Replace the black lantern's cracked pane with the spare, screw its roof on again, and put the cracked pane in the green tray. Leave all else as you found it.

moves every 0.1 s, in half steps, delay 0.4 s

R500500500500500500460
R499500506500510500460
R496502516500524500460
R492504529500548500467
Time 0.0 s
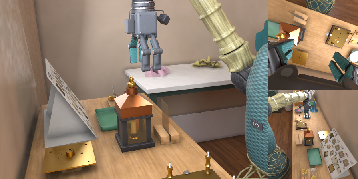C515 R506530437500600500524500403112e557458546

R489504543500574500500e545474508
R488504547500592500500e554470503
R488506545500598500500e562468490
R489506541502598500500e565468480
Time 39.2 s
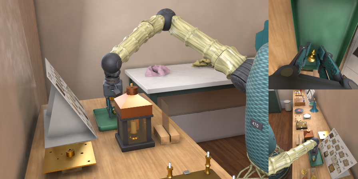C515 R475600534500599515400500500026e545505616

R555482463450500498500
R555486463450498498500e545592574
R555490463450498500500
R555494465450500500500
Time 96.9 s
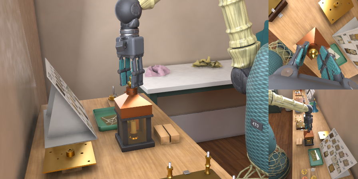C515 R496549473500600500425500566037e587443536

R500500500500390500500e435540586
R502498496500390500500
R500500500500390500500e436548573
R500500500500390500500
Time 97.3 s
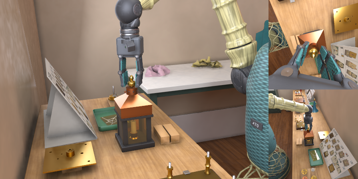C515 R496549473500600500401500517037e580446547

R500500500500392500500e440554559
R500500498500390500500
R500500500500390498500e444554545
R500500500500390500500
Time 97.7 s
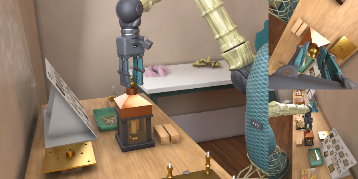C515 R496549473499600500423500437037e566456565

R500502500500390500500e451554536
R502500498500390500500
R500500498500390500500e456554527
R500500498500390500500
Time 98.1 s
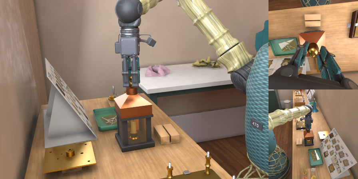C515 R496549473500600500497500400037e553467576

R500500500500390500500e461550519
R500500500500390500500
R500502500500392500500e466546512
R500500498500394500500
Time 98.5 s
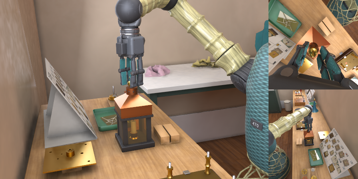C515 R496549473500600500573500431037e543479583

R500500500500394500500e471542508
R502500500500394502500
R500502500500394502500e473540505
R500500498502396500500
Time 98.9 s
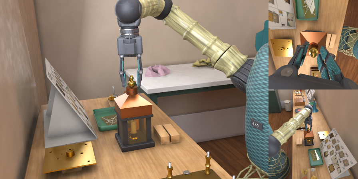C515 R496550473500600500600500499037e535490587

R500502498502396500500e476538501
R502500498500394500500
R500500500500396500500e477538503
R500500500500396500500
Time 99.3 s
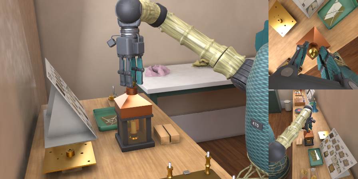C515 R496550473500600500569500572037e529498589

R500502500500394500500e480536499
R500500500500394502500
R500500500500398502500e482534498
R502500498502432500500
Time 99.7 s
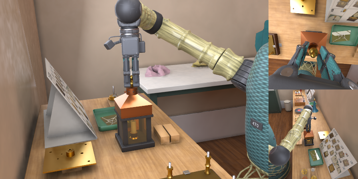C515 R496550473500600500486500599037e524507589

R500502498502474500500
R500500498500494500500
hold
hold
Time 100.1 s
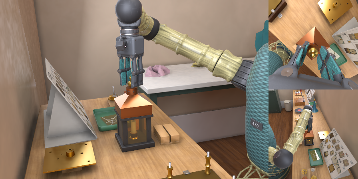C515 R496550473500600500422500562037e520514589

R500500500500502500462
hold
hold
hold
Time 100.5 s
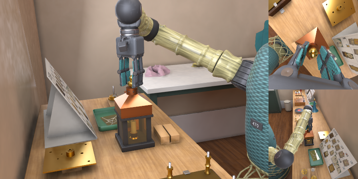C515 R496550473500600500418500557037e519515589

R500498500500502500500
R500498500500536500500
R500498500500580500500e512476502
R500498498500602500500
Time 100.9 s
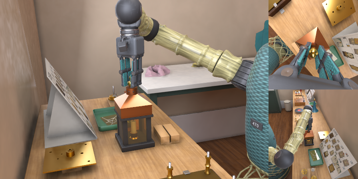C515 R496550473500600500418500558025e519515589

R500498498500604500500e518468500
R500498498500604498500
R500498500498606498500e520466501
R500498500500606500500
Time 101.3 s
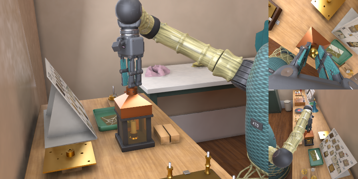C515 R496550473500600500439500579024e521512589

R500498498500606500500e522464499
R500498498500604500500
R500498498500604500500e523464497
R500498498500606500500
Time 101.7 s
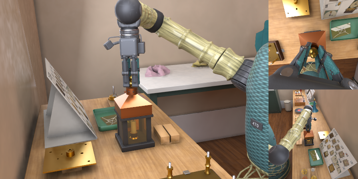C515 R496550473500600500525500597024e525505589

R500498498500606500500e527462493
R500498498500606500500
R500498498500608500500e530458490
R500498498500610500500
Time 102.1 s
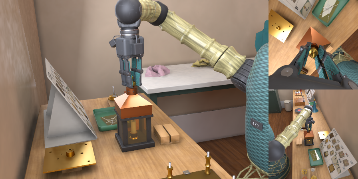C515 R496550473500600500587500549024e530497588

R500496498500610500500e534454484
R500496498500610500500
R500496498498612500500e541450479
R500496498500612500500
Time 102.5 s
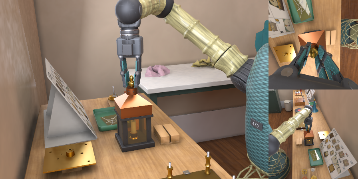C515 R496550473500600500595500469024e536488586

R500496498500610500500e544450471
R500496498500610500500
R500496498500610500500e549448462
R500498498500610500500
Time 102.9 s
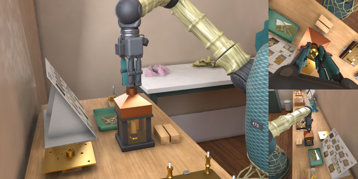C515 R496550473500600500539500408024e545477582

R500498498500610500500e555448450
R500498498500610500500
R500498498500610500500e560450437
R500498498500610500500
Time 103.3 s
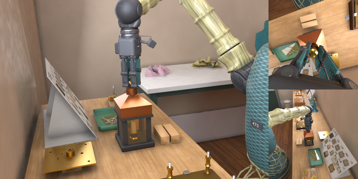C515 R496550473500600500466500406024e555465575

R500498498502610500500e562456423
R500498498502610498500
R500498498502610498500e562466411
R500498498502596500500
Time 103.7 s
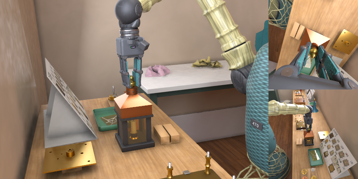C515 R496550473500600499404500474024e568454562

R500498498502554500500
hold
hold
R500498498502498500514
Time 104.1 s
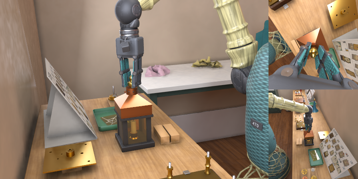C515 R496550473500600499416500554024e581445545

hold
hold
hold
R500500500500498500500
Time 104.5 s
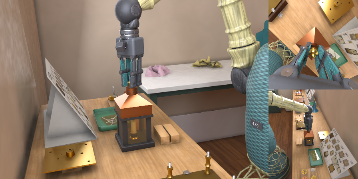C515 R496550473500600500425500566024e586444538

R500500500500466500500e477510537
R500500500500420500500
R500502502500396500500e439530587
R500500500498390500500
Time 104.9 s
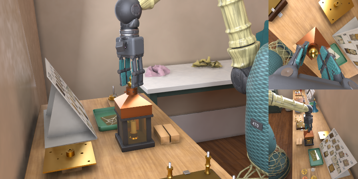C515 R496549473500600500425500566038e586444538

R502498498500390500500e435542583
R500498498500390500500
R500500500500390500500e439550567
R500500500500388500500
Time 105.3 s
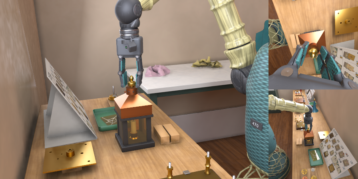C515 R496550473500600500401500511038e577448550

R500500500500390500500e443554555
R500500498500392500500
R500502500500390500500e446554544
R500500500500388500500
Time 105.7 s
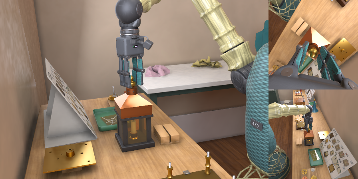C515 R496549473500600500427500432038e563458567

R500500500500390500500e452554532
R502500498500390500500
R500502500500390500500e459552523
R500500500500390500500
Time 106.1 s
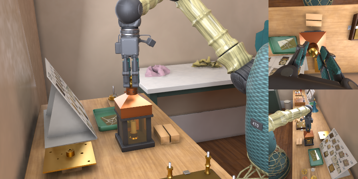C515 R496550473499600500503500400038e551469578

R500500498500390500500e462550515
R502500498502390500500
R500502500502390500500e466546510
R500500500500394500500
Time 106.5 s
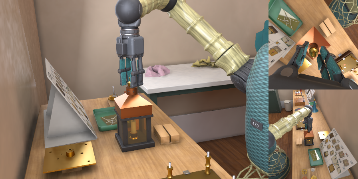C515 R496550473500600500577500436038e542481584

R500500500500396500500e471542508
R502500498500396500500
R500502498500394500500e475540505
R500502500500394500500
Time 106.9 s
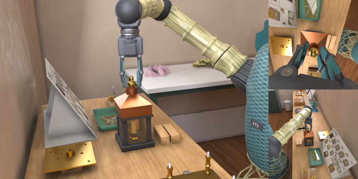C515 R496550473500600500599500515038e534491587

R500500500500396500500e475538503
R502500498500396502500
R500502498500394502500e480534499
R500500500502394500500e478538497
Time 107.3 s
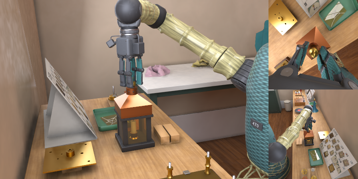C515 R496550473500600500557500582038e528500589

R500500500502394500500
R500502498500396500500e482532498
R502500500500406500500
R500500500500444500500
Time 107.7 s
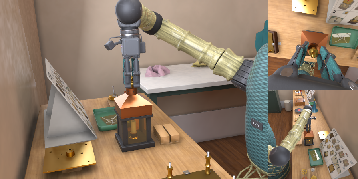C515 R496550473500600500490500600038e523508589

R500500500500482500500
hold
hold
R500500498500500500462
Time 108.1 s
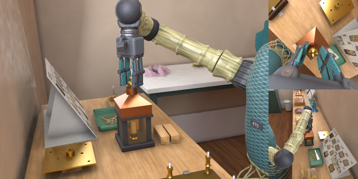C515 R496550473500600500423500564038e520515589

hold
hold
hold
R500498500500512500500e498502500
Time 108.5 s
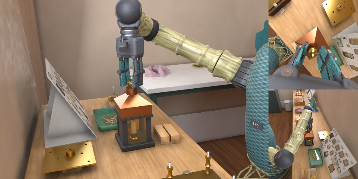C515 R496550473500600500418500557038e519515589

R500498500500550500500
R500498500500588500500e514474502
R500498500500602500500
R500498500500606500500e520466501
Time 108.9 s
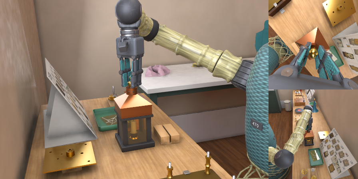C515 R496550473500600500419500558024e519515589

R502498500500606500500
R502498498500606500500e520466501
R502498498500606500500
R500498498498604500500e520466499
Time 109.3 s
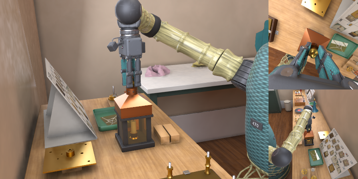C515 R496550473500600500470500596024e522510589

R500498498498606500500
R500498498500606500500e525462495
R500496498500604500500
R500496498500604500500e525462493
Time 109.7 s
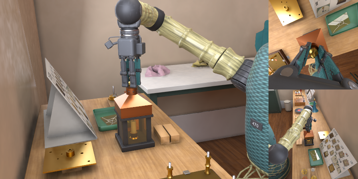C515 R496550473500600500549500587024e526503589

R500496498500606498500
R500496498498606498500e530458490
R501496496498606500500
R500496498500608500500e532456484
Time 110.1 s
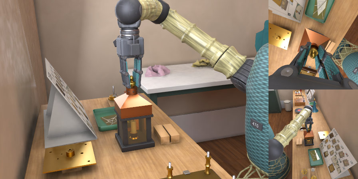C515 R496550473500600500597500524024e532494588

R498496498500610500500
R498496498500610500500e539450479
R498496498500610500500
R498496498500610500500e544448471
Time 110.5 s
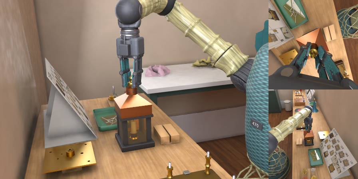C515 R496550473500600500584500446024e539485586

R498496498500610500500
R498496498500610500500e551448462
R498496498500612500500
R498496498500612500500e557446449
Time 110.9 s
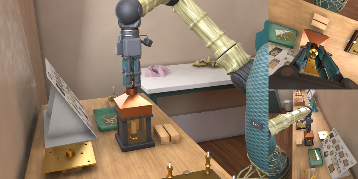C515 R496550473500600500515500401024e547474581

R500496498502610500500
R500496498502610500500e559448435
R500498498502610500500
R500498500502610498500e562456423
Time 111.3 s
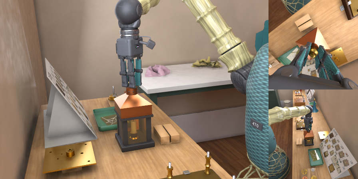C515 R496550473500600499443500418024e558463572

R500498500502610498500
R500498500502608498500e562466411
R500498498502588500500
R500496498502544500500
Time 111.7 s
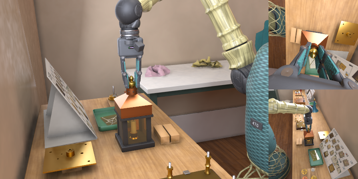C515 R496550473500600499401500489024e571452559

R500496498502512500500e505498491
hold
hold
R500496500502498500513
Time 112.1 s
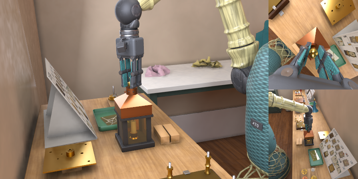C515 R496550473500600499421500562024e583444541

hold
hold
R502500498
R502502498500478500500
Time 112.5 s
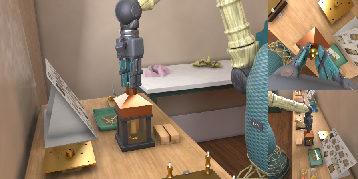C515 R496550473500600499425500567024e584444540

R502502500500434500500e463518556
R500500502500400500500
R498500502500390500500e437536587
R500500498500390500500
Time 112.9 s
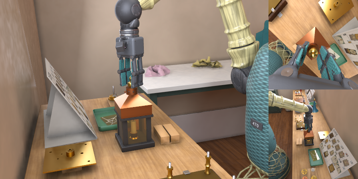C515 R496549473500600500423500564037e584444540

R500500498500390500500e436546575
R500500500500392500500
R500500500500392500500e440552563
R502498498500390500500
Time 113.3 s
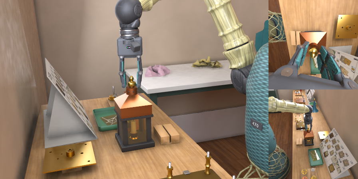C515 R496550473500600500400500495037e574450555

R500500500500390500500e443556549
R500500500500390500500
R500500500500388498500e449556538
R500500498500390500500
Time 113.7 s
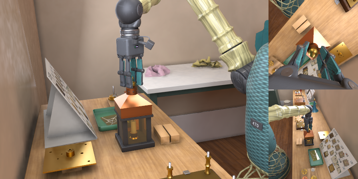C515 R496550473499600500438500422037e560460570

R500502498500390500500e456552527
R502500500500390500500
R500500500500390500500e459552521
R500500498500390500500
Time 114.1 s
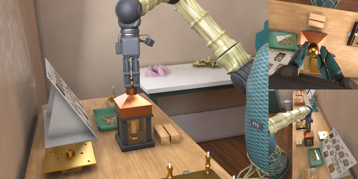C515 R496550473500600500508500400037e549472580

R500502500500394500500e466546514
R502502500500396500500
R500500500500396500500e471542508
R500500498500394502500
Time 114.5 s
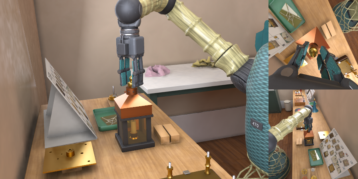C515 R496550473500600500586500449037e540484585

R500502498500394502500e471542504
R502500498502394500500
R500500500502396500500e475538503
R500500500500396500500
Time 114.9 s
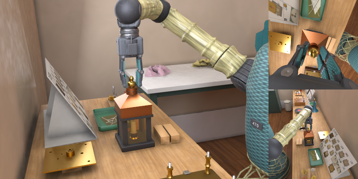C515 R496550473500600500599500517037e533493588

R500502500500396500500e477538503
R500500498500394500500
R500500498500394500500e480534499
R500500500500396502500
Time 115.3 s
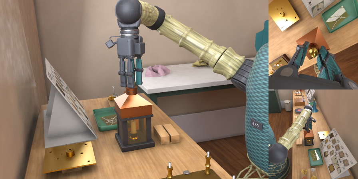C515 R496550473500600500547500588037e527502589

R502502500500396500500e482534498
R502500500502396500500
R498500498500428500500e486524496
R500500498500468500500
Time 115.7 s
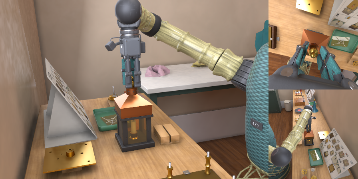C515 R496550473500600500468500595037e522510589

hold
hold
R502498500500502500462
hold
